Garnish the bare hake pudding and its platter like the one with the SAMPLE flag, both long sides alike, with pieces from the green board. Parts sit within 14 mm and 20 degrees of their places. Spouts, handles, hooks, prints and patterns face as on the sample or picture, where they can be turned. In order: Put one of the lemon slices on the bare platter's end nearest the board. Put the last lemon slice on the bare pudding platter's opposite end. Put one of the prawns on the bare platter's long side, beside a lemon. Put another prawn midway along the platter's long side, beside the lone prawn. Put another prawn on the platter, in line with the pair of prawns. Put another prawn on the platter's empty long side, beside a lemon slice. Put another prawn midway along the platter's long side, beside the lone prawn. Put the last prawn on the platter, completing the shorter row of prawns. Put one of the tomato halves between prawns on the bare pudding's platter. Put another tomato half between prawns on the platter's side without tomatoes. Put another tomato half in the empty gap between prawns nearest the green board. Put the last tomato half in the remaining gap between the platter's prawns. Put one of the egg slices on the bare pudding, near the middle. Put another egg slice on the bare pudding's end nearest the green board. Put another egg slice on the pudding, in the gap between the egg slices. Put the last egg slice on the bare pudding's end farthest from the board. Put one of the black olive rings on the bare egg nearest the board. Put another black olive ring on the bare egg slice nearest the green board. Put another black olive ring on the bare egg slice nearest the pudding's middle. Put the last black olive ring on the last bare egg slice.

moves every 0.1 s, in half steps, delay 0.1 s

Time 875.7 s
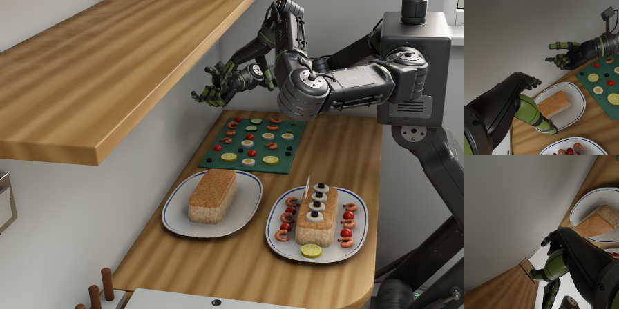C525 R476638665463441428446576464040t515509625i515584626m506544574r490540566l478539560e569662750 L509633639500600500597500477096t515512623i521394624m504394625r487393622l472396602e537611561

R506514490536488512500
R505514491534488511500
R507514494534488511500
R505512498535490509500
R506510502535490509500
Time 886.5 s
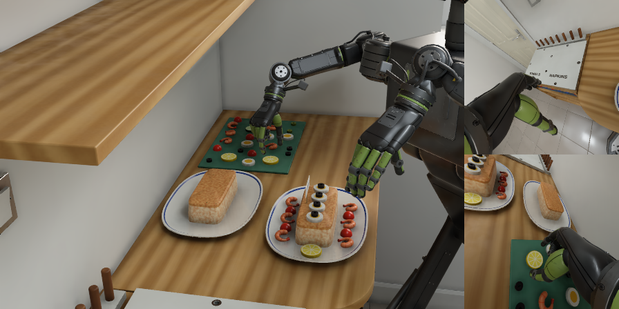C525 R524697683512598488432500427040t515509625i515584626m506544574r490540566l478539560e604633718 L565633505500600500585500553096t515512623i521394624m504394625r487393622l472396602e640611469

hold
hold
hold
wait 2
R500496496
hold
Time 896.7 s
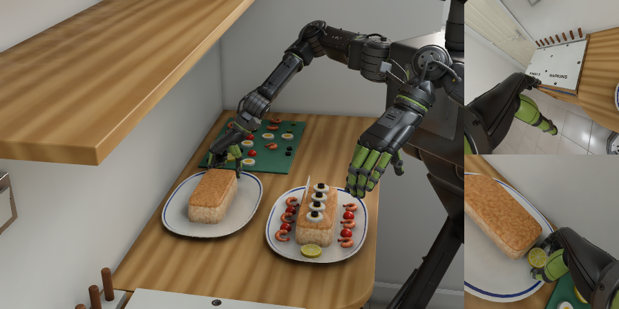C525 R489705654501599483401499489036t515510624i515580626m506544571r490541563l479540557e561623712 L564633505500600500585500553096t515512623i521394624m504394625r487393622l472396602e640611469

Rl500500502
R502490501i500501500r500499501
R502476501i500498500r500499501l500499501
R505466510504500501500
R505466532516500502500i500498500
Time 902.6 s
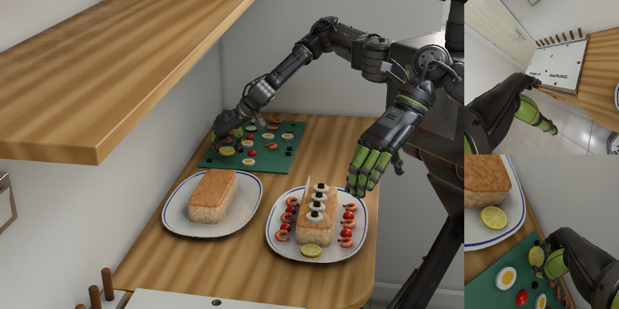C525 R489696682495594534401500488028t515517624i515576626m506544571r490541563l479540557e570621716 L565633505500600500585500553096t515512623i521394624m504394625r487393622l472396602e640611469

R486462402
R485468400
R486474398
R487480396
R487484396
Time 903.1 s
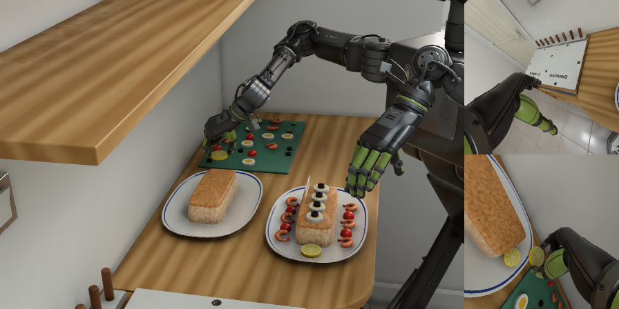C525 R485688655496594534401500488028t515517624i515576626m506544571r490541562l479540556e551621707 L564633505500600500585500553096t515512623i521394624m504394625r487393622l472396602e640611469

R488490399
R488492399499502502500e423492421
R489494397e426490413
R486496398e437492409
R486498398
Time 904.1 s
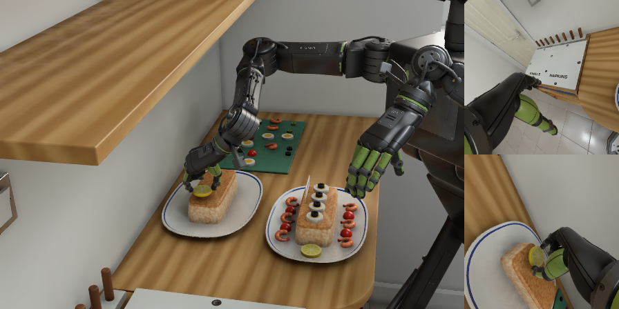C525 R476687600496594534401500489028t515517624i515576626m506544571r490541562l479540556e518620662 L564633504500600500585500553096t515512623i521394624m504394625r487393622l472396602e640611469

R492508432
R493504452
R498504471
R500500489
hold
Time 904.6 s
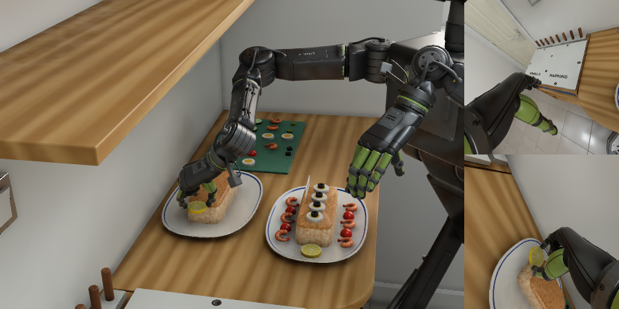C525 R473689585496594534401500489028t515517624i515576626m506544571r490541562l479540556e515622645 L565633504500600500585500553096t515512623i521394624m504394625r487393622l472396602e640611469

hold
hold
hold
R500498504
hold
hold
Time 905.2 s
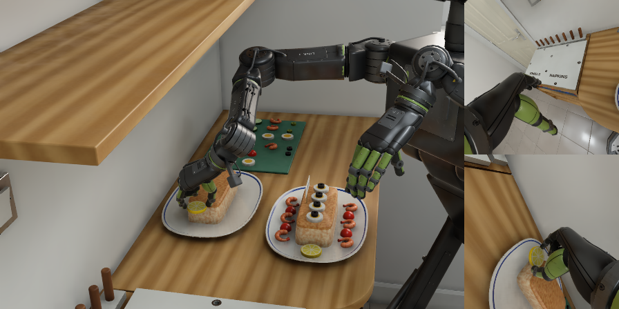C525 R473689586496594534401499489028t515517624i515576626m506544571r490541562l479540556e515622645 L565633504500600500585500553096t515512623i521394624m504394625r487393622l472396602e640611469

hold
R496522505500508500500
R493544508500512500500
R495560507500510500500
R499560504
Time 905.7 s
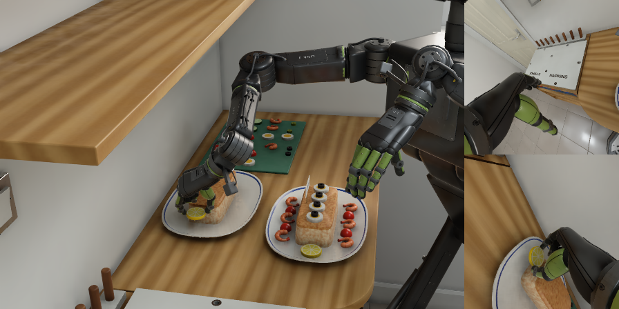C525 R472695587498594534400500494028t515517624i515576626m506544571r490541562l479540556e515625644 L565633504500600500585500553096t515512623i521394624m504394625r487393622l472396602e640611469

R502546505
R503526508e501510496
R505512508
R504506506
hold
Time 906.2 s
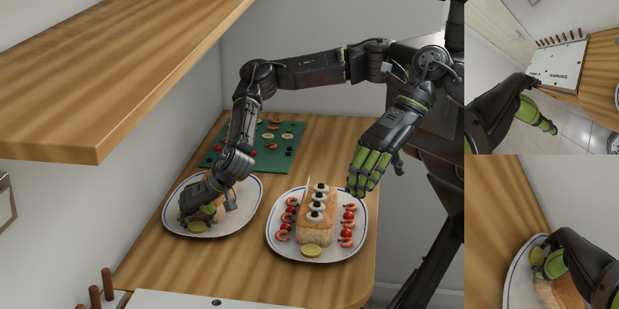C525 R472705588498594534400499495028t515517624i515576626m506544571r490541562l479540556e515630642 L565633504500600500585500553096t515512623i521394624m504394625r487393622l472396602e640611469

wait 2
Rt500502500i501498500
Rt501500500i501500500
Rt500498500i500502500
Rt500495500i500505500
Rt500493500i500508500m500500501r500500501l500500501
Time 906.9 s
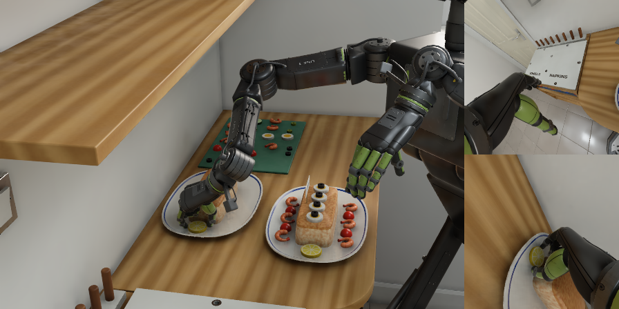C525 R472705588498594534400499495029t514516624i515577626m506544571r490541562l479540556e515630642 L565633504500600500585500553096t515512623i521394624m504394625r487393622l472396602e640611469

Rt500492500i500508500m500500502r500500502l500500502
R501498503t501494500i501507500m500500503
Rt501496500r500500502
R501488503t501500500l500499501
R502472501t500502500m500500501r500499501
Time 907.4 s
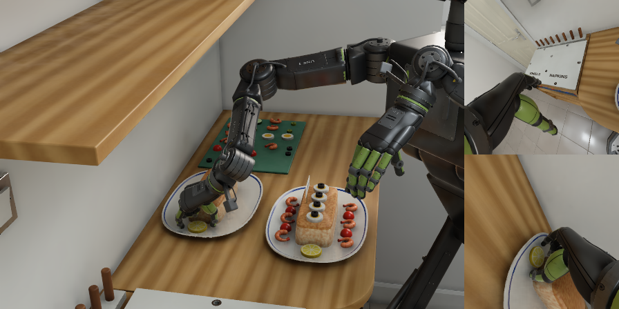C525 R472705588498594534400499495042t515507625i515586626m506544574r490541565l479540558e515630642 L565633504500600500585500553096t515512623i521394624m504394625r487393622l472396602e640611469

R500448500t500503500i500498500r500499501
R501426503500502500500i500497500l500500501
R504422523497508501500e498458527
R507434554494516500500
R507456560496516499500
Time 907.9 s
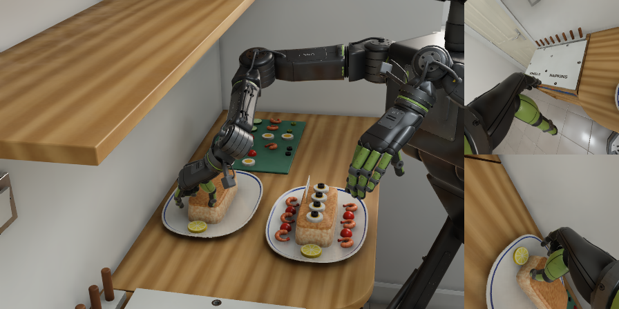C525 R473689591499594533400499499039t515510624i515584626m506544574r491540566l478539560e515623647 L565633504500600501585500553096t515512623i521394624m504394625r487393622l472396602e640611469

R504480534498508499500
R503496508
hold
hold
hold
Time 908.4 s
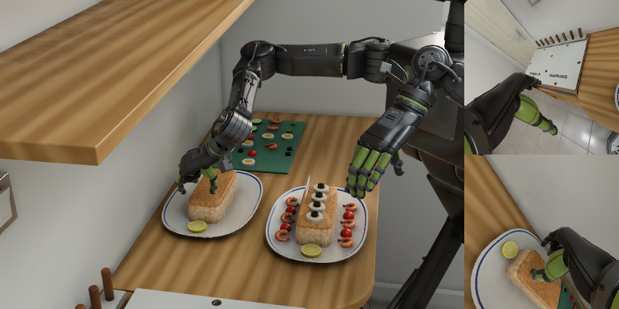C525 R473686597501595531400499505039t515510625i515584626m506544574r491540566l478539560e516620654 L564633504500600500585500553096t515512623i521394624m504394625r487393622l472396602e640611469

R505498519500504500500t500505500i500495500
R506498541497508501500t500511500i500489500
R508498563496512500500i500489500
R510496579494516500500t500510500i500488500
R513496595494520500500t500509500i500494500
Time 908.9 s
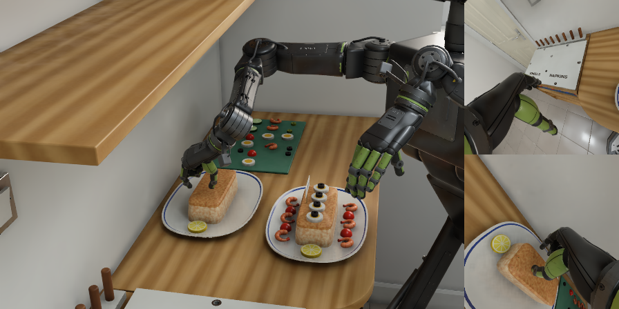C525 R475686607503596529401499511024t515519625i516574626m506544574r491540566l478539560e517621661 L565633504500600500585500553096t515512623i521394624m504394625r487393622l472396602e640611469

R513498604495522502500t500508500i500494500
R514498606495522502500t500504500i500495500
R514496606493522502500t500500499i500497499e544494581
R514496606493520502500t500501499i500497499m500500499l501500499
R515498605495520502500t499500500m501500500l501500500
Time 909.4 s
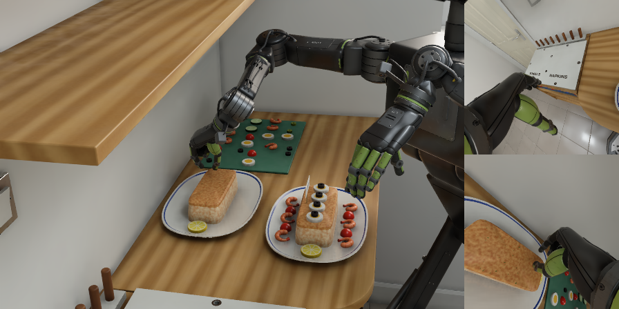C525 R479686635506597522405499531012t515527624i516565625m506544574r491540566l478539560e528620683 L565633505500600500585500553096t515512623i521394624m504394625r487393622l472396602e640611469

R517498605495522502500t500501500m500500499l500500499
R515496605495522502500r500500499
R514496606495522502500l500500499
R516496607495522502500m500500499
R517496605494522504500
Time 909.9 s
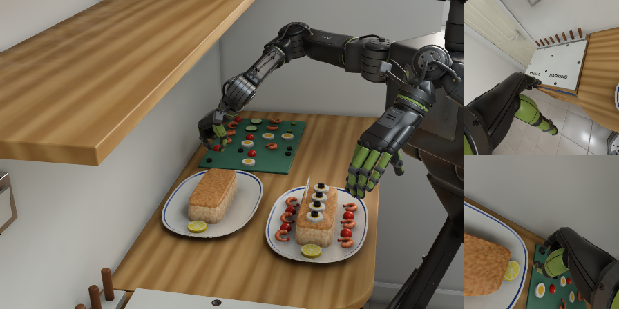C525 R483686663508599515413500550011t515528624i516564625m506544573r491540565l479539559e545621702 L564633505500600500585500553096t515512623i521394624m504394625r487393622l472396602e640611469

R515496605494522504500
R515498605496520505500
R517500605496520505500e565506532 Le500498500
R517500605496522505500e561510526
R515502605496522505500
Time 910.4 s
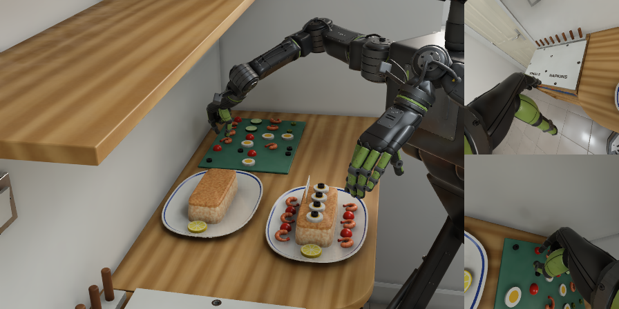C525 R487686692507599508425500566011t515528624i516564625m506544573r491540565l479539558e563621713 L564633505500600500585500553096t515512623i521394624m504394625r487393622l472396602e640611469

R516508603496522505500
R516514603496522505500
R517522601496522505500
R516530598497520507500
R514534585497518507500e514506503
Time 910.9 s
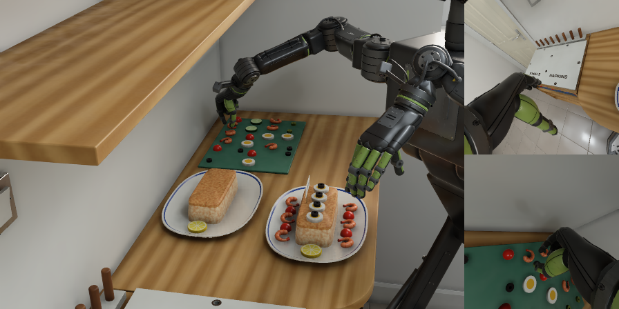C525 R491691720503600502440500580011t515528624i516564625m506544573r491540565l479539558e576621717 L565633505500600500585500553096t515512623i521394624m504394625r487393622l472396602e640611469

R512536569498516506500e508512501
R509532549499514504500
R507524531501510503500
R504512512
hold
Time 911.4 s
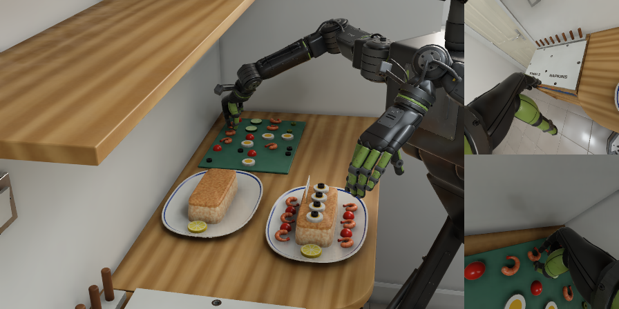C525 R493700734500600501450499587011t515528624i516564625m506544573r491540565l479539558e577623718 L565633505500600500585500553096t515512623i521394624m504394625r487393622l472396602e640611469

R501496498500500500500
hold
hold
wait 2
R501498496
R502498494
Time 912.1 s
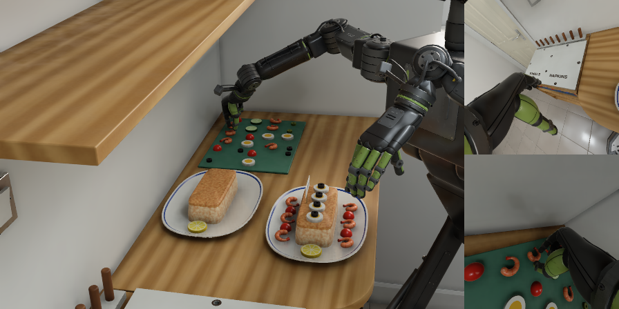C525 R493700734500600501450499587011t515528624i516564625m506544573r491540565l479539558e577623718 L565633505500600500585500553096t515512623i521394624m504394625r487393622l472396602e640611469

hold
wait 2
R501498498
R500502496
R498506493
R498506493
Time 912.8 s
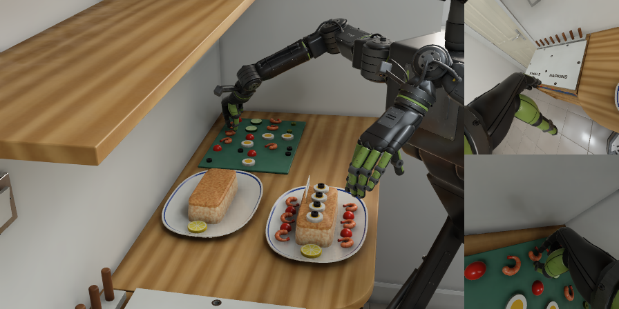C525 R493701734500600500450500587011t515528624i516564625m506544573r491540565l479539558e577623717 L565633505500600500585500553096t515512623i521394624m504394625r487393622l472396602e640611469

R500508496
R501508498
R501508498
R501508498
R503508499
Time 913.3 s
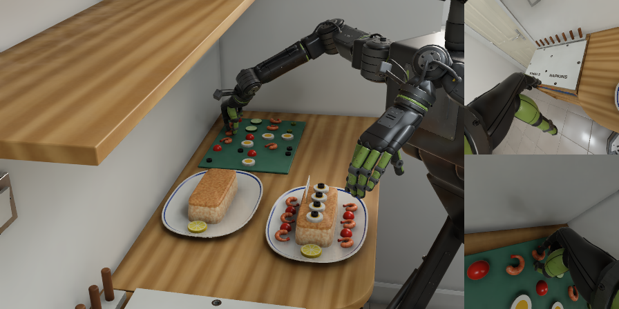C525 R492703733500600500450500587011t515528624i516564625m506544573r491540565l479539558e575623717 L565633505500600500585500553096t515512623i521394624m504394625r487393622l472396602e640611469

R503508499
R503508499
R502510501
R503498499
hold
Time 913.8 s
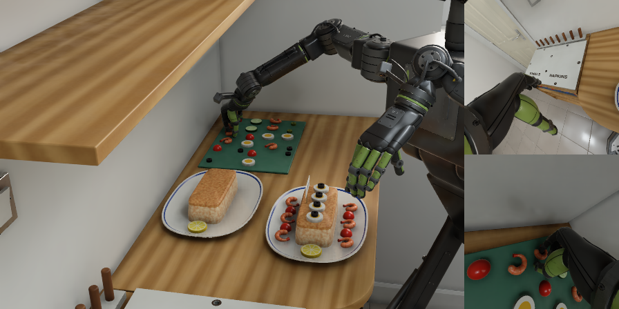C525 R492706733500600500450499587011t515527624i516564625m506544573r491540565l479539558e573623717 L565633505500600500585500553096t515512623i521394624m504394625r487393622l472396602e640611469

R500498500
hold
hold
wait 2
R503500499t501504500i500497500m500500499r499501499l500500499
Rm500500497r500501498l500500498
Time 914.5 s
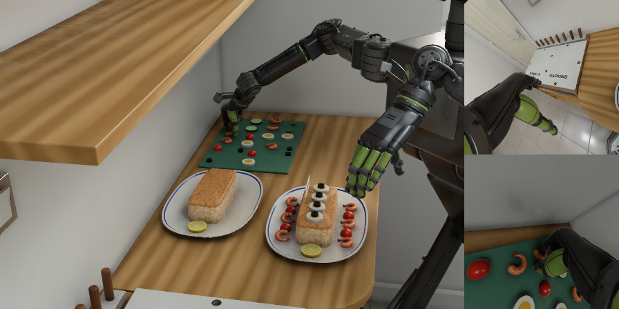C525 R492706733500600500450500587011t515527624i516564625m506544573r491540565l479539558e574623717 L565633505500600500585500553096t515512623i521394624m504394625r487393622l472396602e640611469

Rm500500497r500500497
R502502501t500503499i500497499m500500497r500500497l500501498
Rt500503499r500501498
hold
Ri500499500
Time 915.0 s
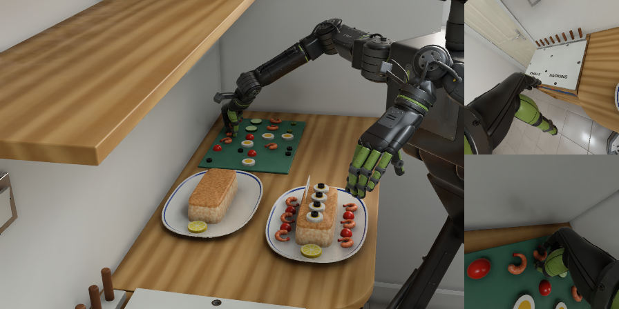C525 R492706733500600500450500587006t515531624i516559624m506544569r490541561l478540556e574623717 L565633505500600500585500553096t515512623i521394624m504394625r487393622l472396602e640611469

hold
hold
R500488500l500500499
R501474498
R504456484
R509446467
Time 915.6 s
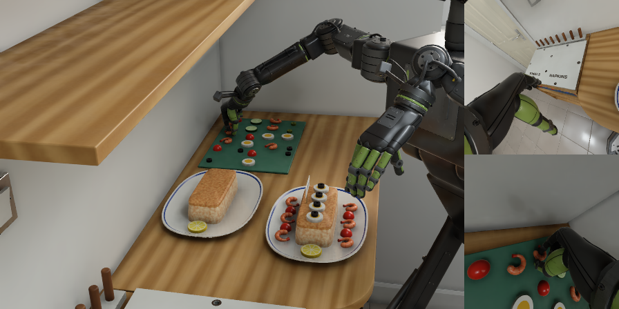C525 R492704733500600500450500587005t515531623i516559624m507544569r490541561l478540555e574623717 L564633505500600500585500553096t515512623i521394624m504394625r487393622l472396602e640611469

R512444436
R516450410
R517458395e500504500
R518466393500498500500
R517474391
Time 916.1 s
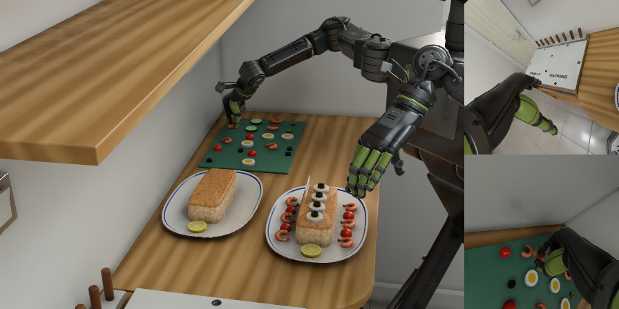C525 R495691714500600501450499587005t515532623i516559624m507544569r490541561l478540555e578622718 L565633505500600500585500553096t515512623i521394624m504394625r487393622l472396602e640611469

R517480389i500499500
R518486387
R520490388
R520494388t500502500i500498500
R520496388
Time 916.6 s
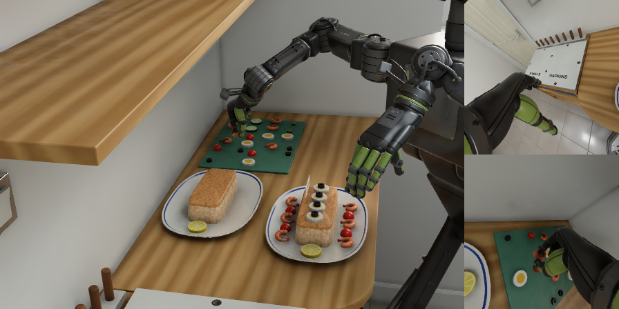C525 R499686685499600501449499586005t515532623i516559625m507544569r490541561l478540555e567621715 L565633505500600500585500553096t515512623i521394624m504394625r487393622l472396602e640611469

R520498388498498499500
R519498389t500502500i500497499
R519502389
R519504391t500503500e408496421
R519506402500498500500e420494420
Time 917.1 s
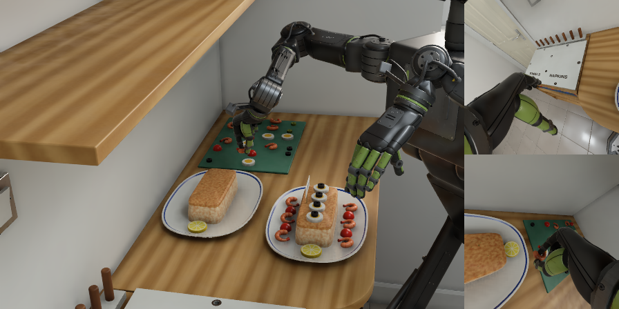C525 R504686655499600500449499586004t515532624i516559625m507544569r490541561l478540555e544621701 L564633505500600500585500553096t515512623i521394624m504394625r487393622l472396602e640611469

R515508416
R514508437
R510506457t500503499i500497499
R506502479
R502500494
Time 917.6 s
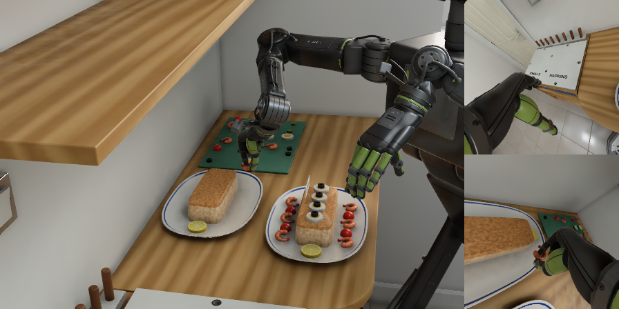C525 R507688634499600501448499585003t515532624i516559625m507544569r490541561l478540555e528620684 L564633504500600500585500553096t515512623i521394624m504394625r487393622l472396602e640611469

hold
hold
hold
hold
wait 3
R501520496
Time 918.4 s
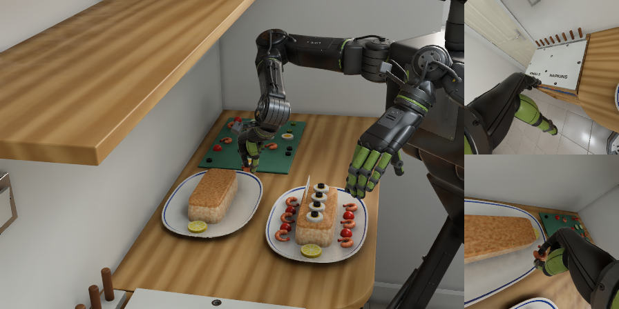C525 R507689633500600500448499585003t515533624i516559625m507544569r490541561l478540555e528621683 L565633504500600500585500553096t515512623i521394624m504394625r487393622l472396602e640611469

R501544492500502500500
R503560493
R503560497
R502546501
R502526501
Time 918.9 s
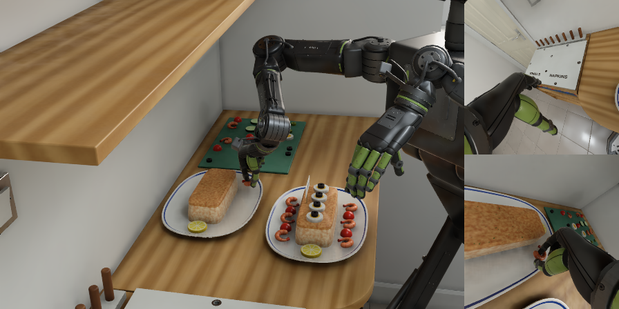C525 R507701632500600501449499586003t515533624i516559625m507544569r490541561l478540555e525625679 L564633504500600500585500553096t515512623i521394624m504394625r487393622l472396602e640611469

R504512501
R502506501
R502502501
hold
hold
